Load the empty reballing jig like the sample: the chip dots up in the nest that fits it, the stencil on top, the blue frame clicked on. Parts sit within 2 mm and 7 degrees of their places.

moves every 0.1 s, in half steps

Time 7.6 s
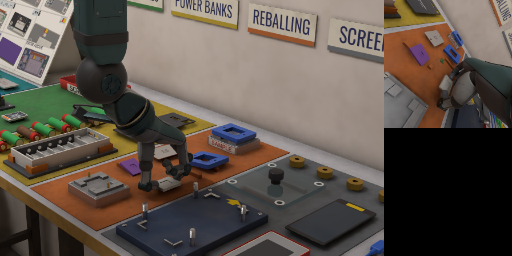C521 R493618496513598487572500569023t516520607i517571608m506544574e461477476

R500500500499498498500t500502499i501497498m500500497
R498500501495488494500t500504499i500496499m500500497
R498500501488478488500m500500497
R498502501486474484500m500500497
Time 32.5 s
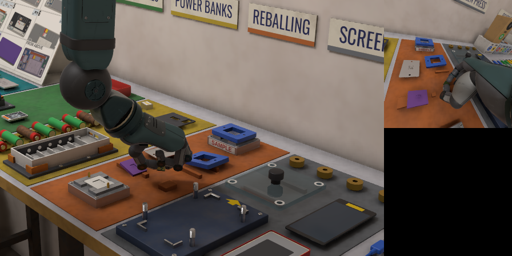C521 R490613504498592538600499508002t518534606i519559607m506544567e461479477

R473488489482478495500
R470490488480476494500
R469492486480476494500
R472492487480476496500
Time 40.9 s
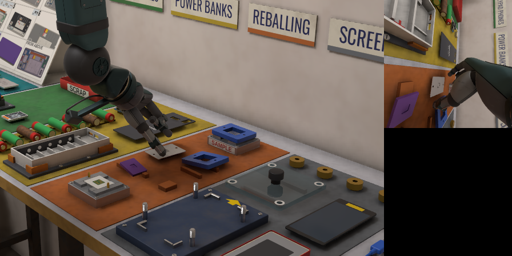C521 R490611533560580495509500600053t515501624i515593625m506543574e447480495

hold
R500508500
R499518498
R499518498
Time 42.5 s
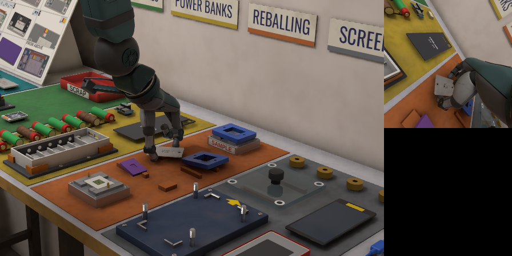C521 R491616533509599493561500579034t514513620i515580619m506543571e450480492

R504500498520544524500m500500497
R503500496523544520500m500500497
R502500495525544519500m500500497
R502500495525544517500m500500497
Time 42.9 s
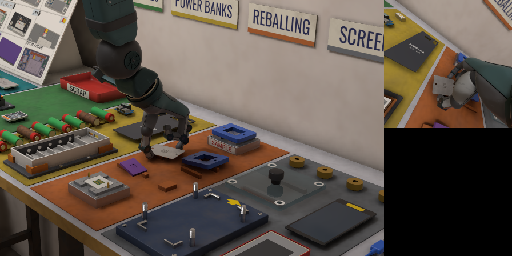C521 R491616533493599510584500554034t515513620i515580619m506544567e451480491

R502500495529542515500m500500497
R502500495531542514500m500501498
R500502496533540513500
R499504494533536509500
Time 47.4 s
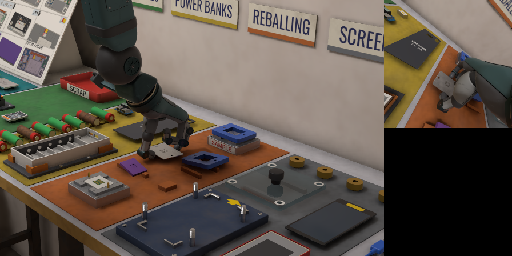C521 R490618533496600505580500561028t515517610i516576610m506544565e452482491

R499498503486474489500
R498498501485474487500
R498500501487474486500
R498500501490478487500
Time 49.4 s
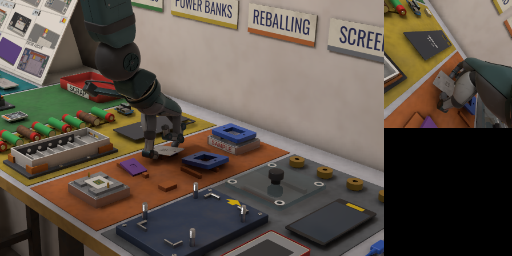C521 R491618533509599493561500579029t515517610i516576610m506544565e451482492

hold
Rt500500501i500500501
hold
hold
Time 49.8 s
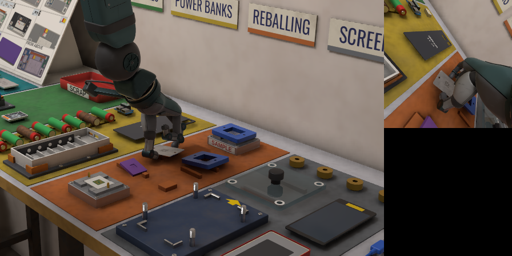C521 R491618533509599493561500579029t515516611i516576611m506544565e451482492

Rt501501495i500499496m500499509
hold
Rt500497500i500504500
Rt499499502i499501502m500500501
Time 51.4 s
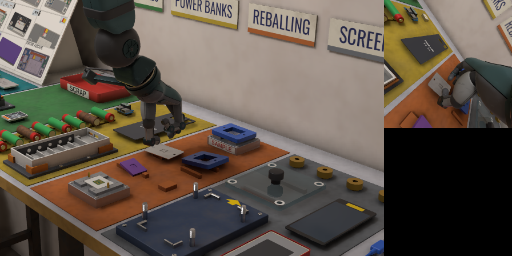C521 R491612533509599493561500579015t517525606i517566607m506543574e450477491

Rt501503500i501496500
Rt501503500i501495500
R495498494t501503500i501495500
R485492476t500504500i500495500
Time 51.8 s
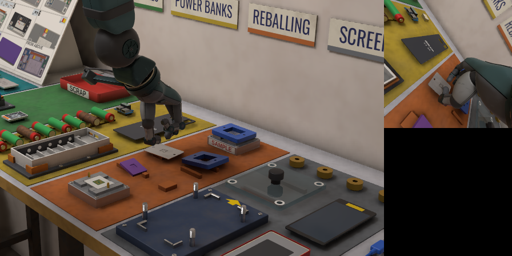C521 R490612532509599493561500579008t518529606i519560608m506543575e450476491

R475490456500502500500t500504500i500495500
R465490439498502501500t500504500i500495500
R457492427497502499500t500504500i501495500
R453492423499504498500t500504500i501496500
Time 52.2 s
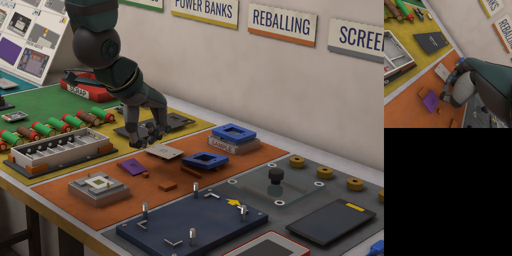C521 R483610520510599492563500578000t518534606i519554608m507543574e450471488

R452494421497504499500t500504500
R454494420497504499500t500504500i500498500
R455498422497504499500t500503500
R456500424497506499500t500504500
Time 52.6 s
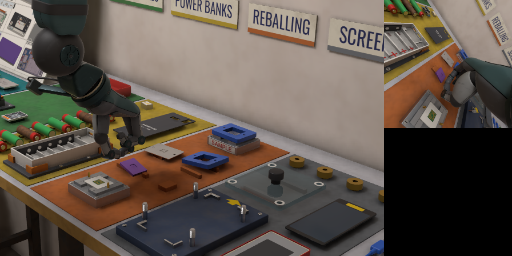C521 R472609503511599491565500576000t518538607i519551608m507543575e452468485

R460500433498506501500t500505500
R469502448498504501500t500501499i500499499
R480506463t500502498i500497498m500500498
R492504482500502500500m500500497
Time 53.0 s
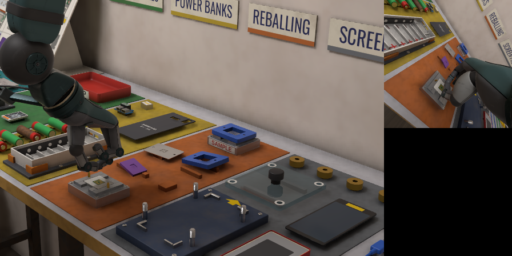C521 R465609491511599489568501574000t517540607i519551608m507543574e455470482

Rm500500497
R502500499500500500500m500500497
Rm500500497
R505498506t500501499i500499499
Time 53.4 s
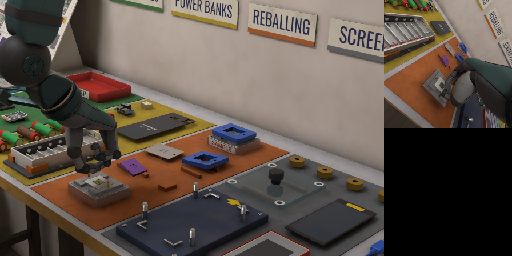C521 R465610490511599489568501573000t517540606i519551608m507543570e455470482

R514496525500498500500t500492503i499509502m500500501
R525496544501496502500t498481504i497522503
R535498561501496502500t498477503i497527502m499501503
R543502573503496501500t498482500i497519500m499500504
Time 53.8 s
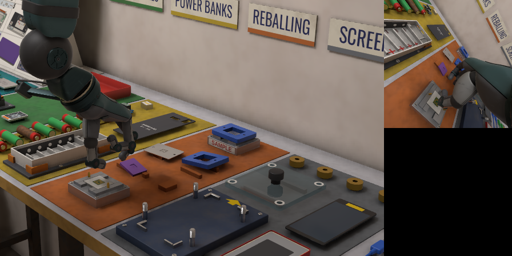C521 R471609501510599490566501575025t516520610i516575610m506544572e453468484

R545504578503496501500m500500503
R547504582504496503500
R546506580t500499500i500501500
R545506578503498501500
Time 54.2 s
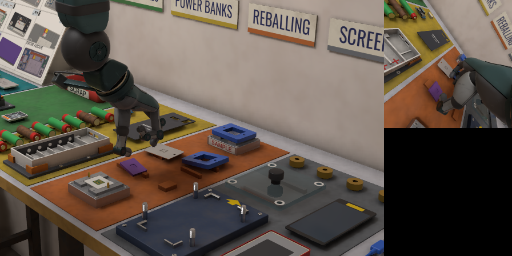C521 R482611519508599492564501577033t515514609i515580610m506544574e451470488

R544506576503498501500
R538508568503498501500
R529510553503500501500
R518508534
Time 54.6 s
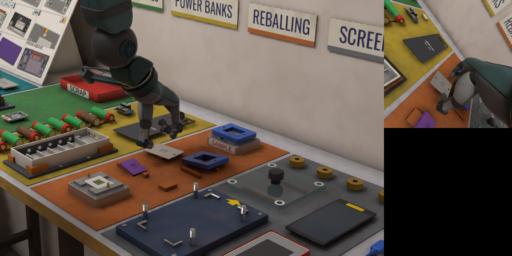C521 R490613532507600493563501577033t515514609i515580610m506544574e450476491

R509504515
hold
hold
R499514498
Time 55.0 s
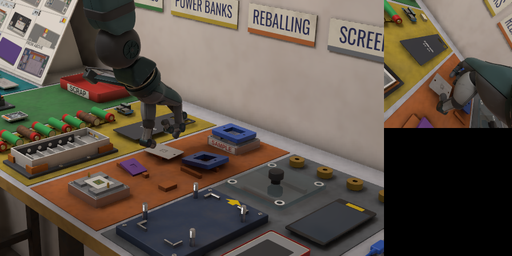C521 R490613533507600494563500577033t515514609i515580610m506544574e450477491

R499528498
R499526498
R499516498
R500506500
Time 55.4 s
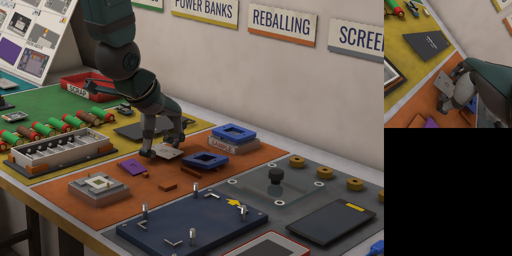C521 R490618533507600494563500577033t515514609i515580610m506544574e450482492

hold
hold
Rt501504497i501495497
Rt501505497
hold
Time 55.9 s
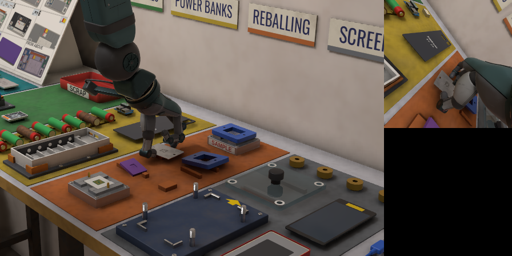C521 R490618533507600494563500577027t516518607i516575607m506544574e450482492

Rt501505499i501495500
hold
Rt500499500i500500501
R499502498t500502499i500498499m500500499
Rt500503499i500497498m500500497
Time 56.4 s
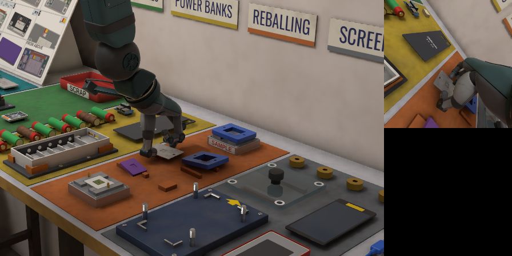C521 R490618533508600494563500577025t516519606i517574608m506544574e450482492

Ri500497499
Ri501496499m500500497
Rm500500497
Rm500500497
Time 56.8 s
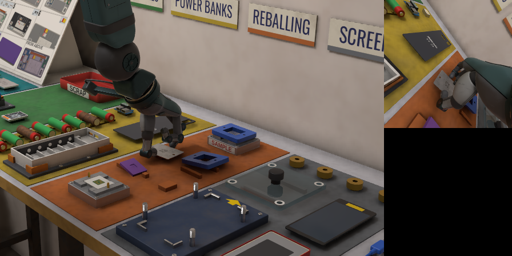C521 R490618533507600494563500577025t517519606i517574607m506544569e450482492

hold
Ri500496499m500500497
hold
R500500500
R500494500m500501498
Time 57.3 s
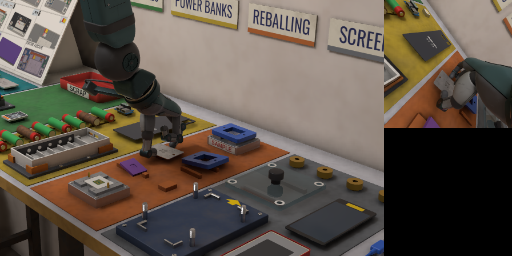C521 R490618533507600494563500577025t517519606i516574607m506544566e450482492

R500486500
R500474500
R500466500
R500476500
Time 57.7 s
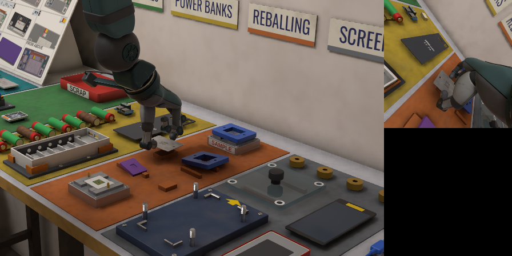C521 R490613533507600494563500577025t517519606i516574607m506545565e450477491

hold
R500500500
hold
R498498496
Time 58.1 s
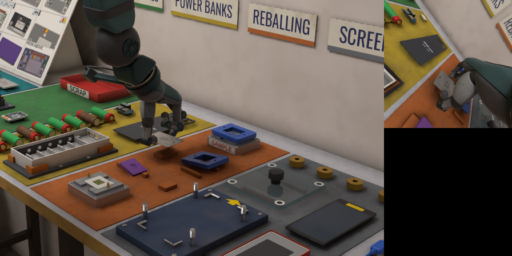C521 R490612533507600494563500577025t517519606i516574607m506545565e450476491

R489494481
R479492464
R468492445499502498500
R460494428499504498500
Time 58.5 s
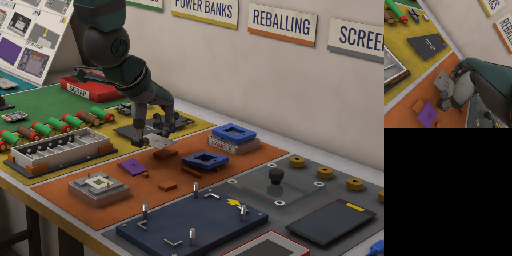C521 R486611525508599494564500577025t517519606i516574607m506545565e450473490

R456494424500504500500
R455496422498506501500
R456498419497506499500
R455498422499506498500
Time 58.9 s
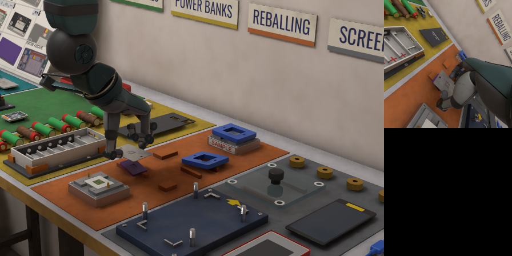C521 R476610508509599493567500574025t517519606i516574607m506545565e452469486

R456500424499506498500
R460502428497506499500
R468506442498506501500
R479506459
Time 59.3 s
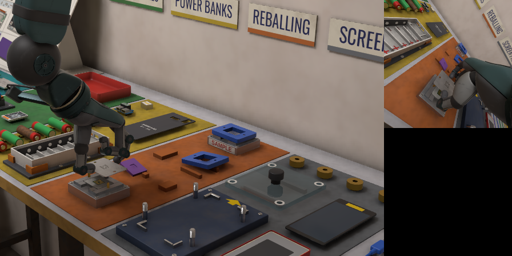C521 R467610493509599492570500571025t517519606i516574607m506545565e455470482

R490504478500502500500
hold
hold
hold
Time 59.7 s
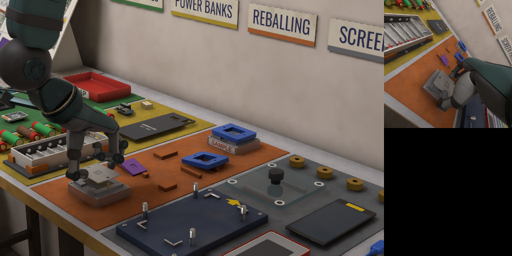C521 R465611491509599491571500570025t517519606i516574607m506545565e456471482

R499512498
R499524498500500500500
R502522499
R502512499t499503500
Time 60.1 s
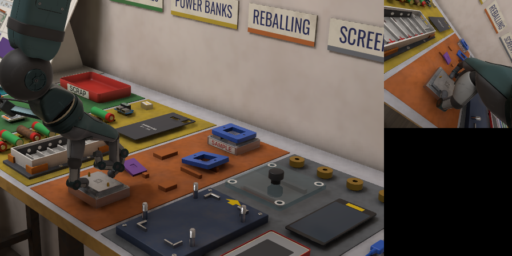C521 R465615490509599491571500570025t517519606i516574607m506545565e457475482

R500504500
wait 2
Rt499502500i501497499
Rt500501500i500499500
Rt500499500i500501500
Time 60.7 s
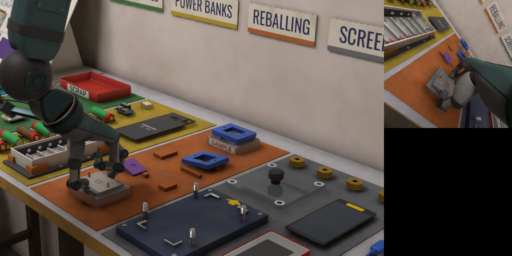C521 R465615490509599491571500570025t517520606i516574607m506545565e457475482

Rt499497501i499503500
Rt499494504i499506503
Rt499493506i499507506m500499504
Rt499495504i499504504m500500506
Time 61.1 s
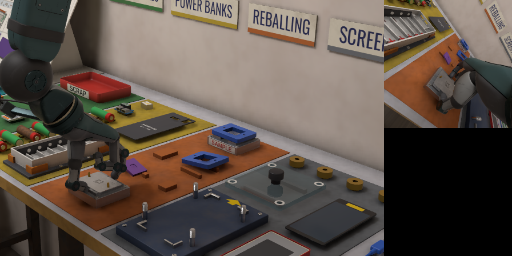C521 R465614491509599492571499570033t516514611i515580611m506544567e457476482

Rt498497502i499503503m500500506
Rt498497501m500500505
R502498499t499497501i500503502m500499504
R501488497t500498501
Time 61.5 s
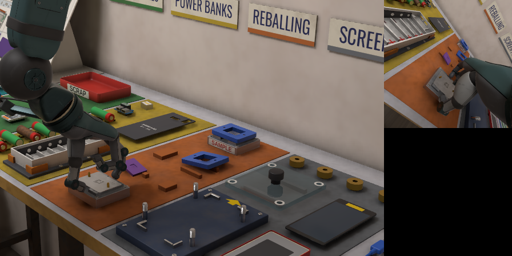C521 R465614490509599491571499570037t514511612i515582613m506544573e457475482

R507466492500502500500t501499500i500503501
R510452489500504500500t501501500i500500499
R507466490i500499499
R503488496500502500500
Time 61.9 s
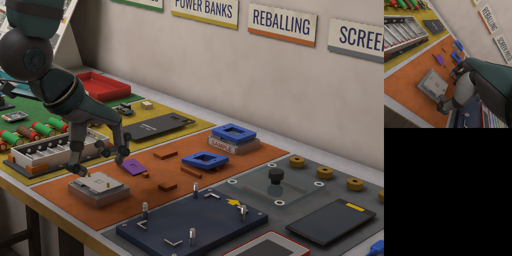C521 R467606489509599491573499569036t515512612i515582613m506543574e456467479

hold
hold
hold
Rt501498503i500503504
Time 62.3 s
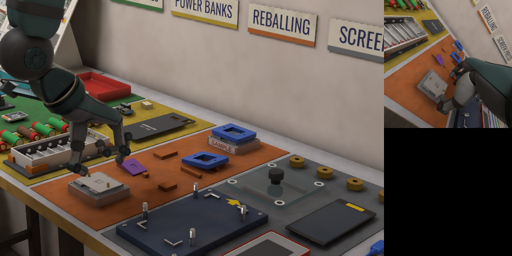C521 R467606489509599491573499569036t515512612i515582613m506543574e456467479

Rt503491509i499510510
Rt500484511i500518511
Rt500481507i501517506
Rt499485502i501509501
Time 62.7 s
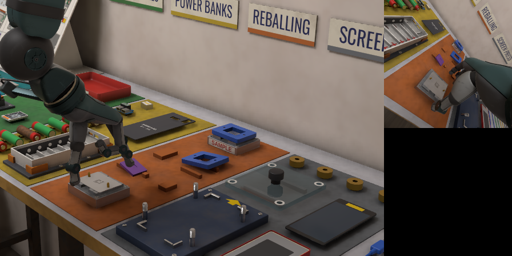C521 R467606489509599491573499569065t516493624i515603624m506543574e456467479

Ri501504499
Rt499497499
Rt499499500
hold
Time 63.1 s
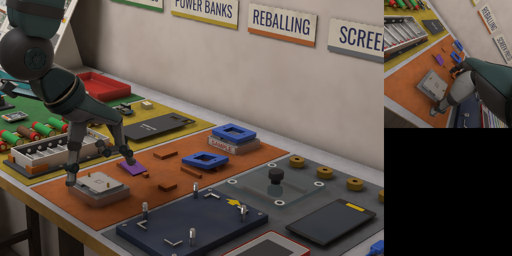C521 R467606489509599491573499569072t515488623i516606624m506543574e456467479

R507498506t500514502i500484502
R525496519t500517502i500482502
R545496534t500514501i500485501
R560498549501500502500t500508500i500495500
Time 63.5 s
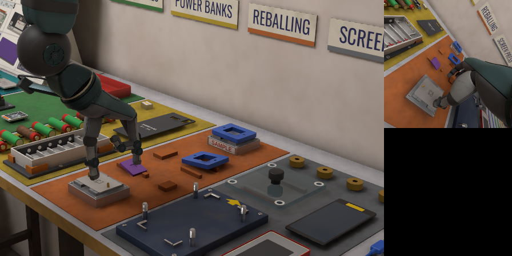C521 R474606494509599491573500569046t515504625i516588626m506543574e455465479

R572500559t500502500
R576502564500498500500t500502500i500497500
R578504563500498500500i500499500
R578506563i500498500
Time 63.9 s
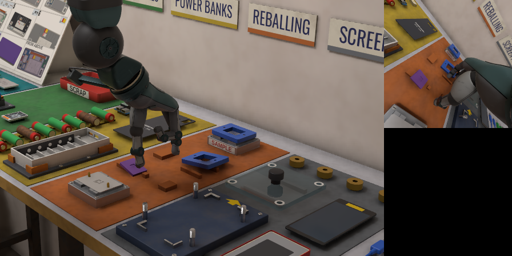C521 R491607508508599491572500569043t515506625i516586626m506543574e455467480

R576506564t500500499i500501500
R575506562t500501500i500498500
R567508555502500499500i500501500
R551510543
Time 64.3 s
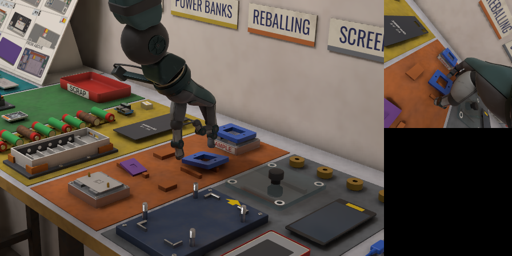C521 R507608521507599492572500569042t516507625i516585626m506543574e456474482

R533508529
R517504512500500500500
hold
hold
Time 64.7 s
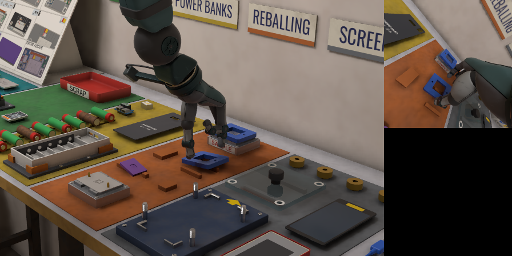C521 R510609524507599492572500569043t516507625i516586626m506543574e457477483

R498514501
R498528501
R498526501
R500516500
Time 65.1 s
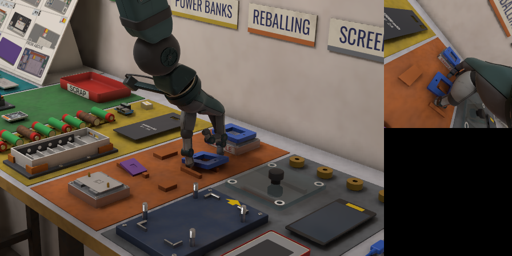C521 R510614524507599492572500569043t516507625i516586626m506543574e457481483

hold
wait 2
Rt500502500i500495500
hold
hold
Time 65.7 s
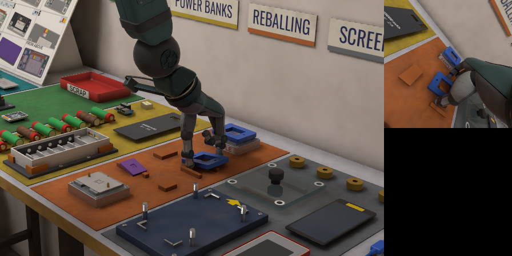C521 R510615524507599492572500569039t516509625i516583626m506543574e458482483

Rt499502500i499495500
Rt499502500i499495500
Rt500502500i500495500
Rt500499500i500499500
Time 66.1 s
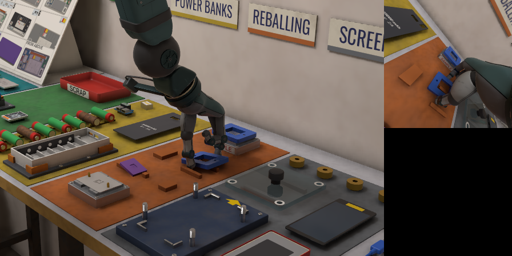C521 R510615524507599492572500569037t515509625i515578626m506543574e458482483

Rt500501500i500498500m500500499
Rt500503500m500500498
Rm500500497
Ri500497500
hold
R498500501496494497500m500500499
R497500499491484491500
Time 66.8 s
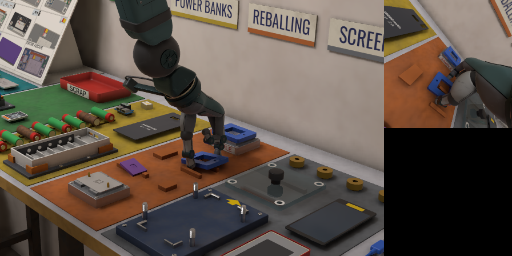C521 R509615524508599491571500571036t515510625i514578626m506543571e457482484

R496502500490478487500
R496502502489476485500
R496500502490480489500
R498500501495490494500
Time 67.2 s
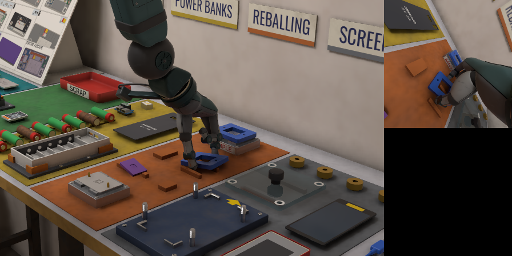C521 R509615524520597486558500581036t515510625i514578626m506543570e457482484

hold
hold
R500496500t500505499i501496499
R500490500t500511499i502490498m500500499
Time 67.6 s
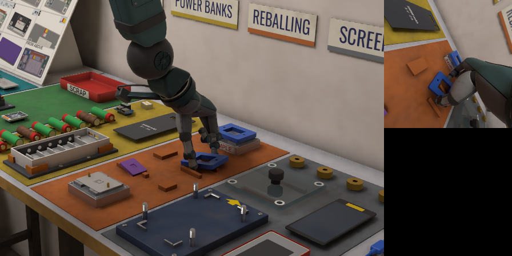C521 R509614524521597486557500582036t515510625i515578626m506543570e457482484

R500484500t500518498i502483497m500500497
R500480500t501520497i502480496
R500476500t501522497i502479496m500500497
R500476500m500500497
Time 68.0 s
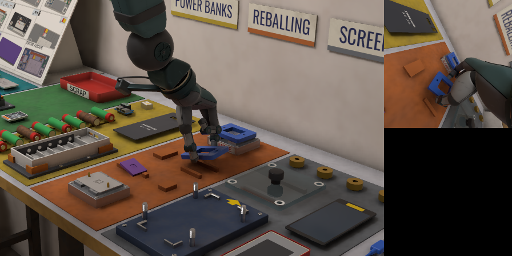C521 R509610524521597486557500582034t515511624i515576625m506543567e456478484

R500484500m500500497
R499494498
Rm500501498
hold
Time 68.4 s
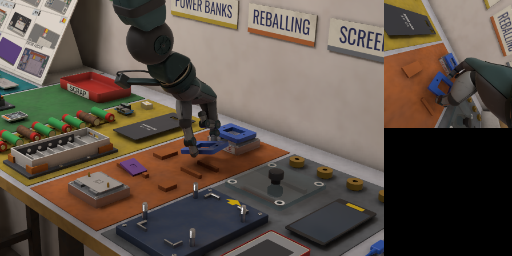C521 R509608524521597486557500582034t515511624i515576625m507544564e456476484

R497498499
R481494487501502502500
R462488471504506503500
R442488456504508505500
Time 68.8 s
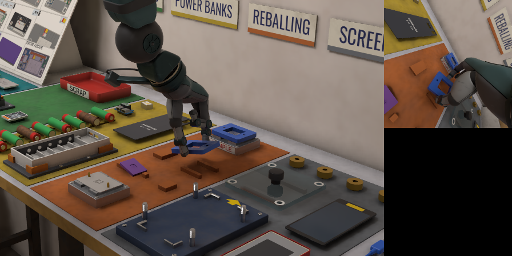C521 R503607519519597487560499580034t515511624i515576625m506544563e455473483

R428490445505510506500
R422492441505510506500
R421492440505510506500
R421494440505510506500
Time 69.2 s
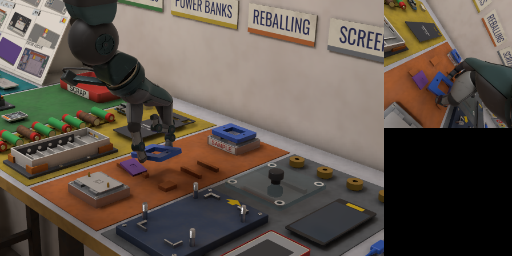C521 R486605507514599490566499575034t515511624i515576625m506544563e454466482

R421498440505510506500
R424500441505510506500
R428504445505510506500
R442508456503508505500
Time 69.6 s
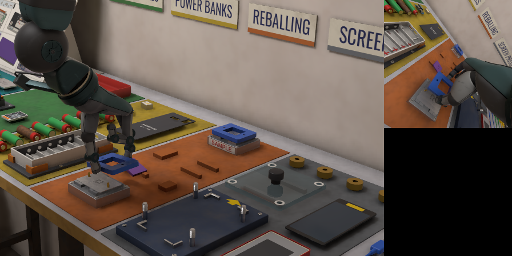C521 R469605495509599493571499570034t515511624i515576625m506544563e454465481

R461512469502506504500
R482510484
R493504494
Rt502521497m500501499
